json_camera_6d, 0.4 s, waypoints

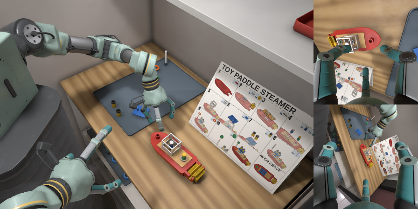R -148 132 632, 28 -23 93, 95 -7 -30, 142, tips 0 -82 147, 71 41 147, -71 41 147. L 16 64 976, 23 85 48, -86 -5 50, 78, tips 0 47 147, 40 -24 146, -41 -24 147. Base. Camera 881, -1 -67 -74
{"right": {"position": [-0.148, 0.132, 0.632], "rotation": [-0.133, -0.970, -0.204, 0.951, -0.066, -0.303], "gripper": 0.142, "thumb": [0.000, -0.082, 0.147], "index": [0.071, 0.041, 0.147], "middle": [-0.071, 0.041, 0.147]}, "left": {"position": [0.016, 0.064, 0.976], "rotation": [-0.451, 0.527, -0.721, -0.864, -0.053, 0.502], "gripper": 0.078, "thumb": [0.000, 0.047, 0.147], "index": [0.040, -0.024, 0.146], "middle": [-0.041, -0.024, 0.147]}, "base": [0.000, 0.000, 0.000]}

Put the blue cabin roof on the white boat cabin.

{"right": {"position": [-0.148, 0.132, 0.632], "rotation": [-0.133, -0.970, -0.203, 0.951, -0.067, -0.303], "gripper": 0.142, "thumb": [0.000, -0.082, 0.147], "index": [0.071, 0.041, 0.147], "middle": [-0.071, 0.041, 0.147]}, "left": {"position": [-0.020, 0.033, 1.032], "rotation": [-0.790, 0.462, -0.402, -0.585, -0.372, 0.721], "gripper": 0.078, "thumb": [0.000, 0.047, 0.147], "index": [0.041, -0.023, 0.146], "middle": [-0.041, -0.023, 0.147]}, "base": [0.000, 0.000, 0.000]}
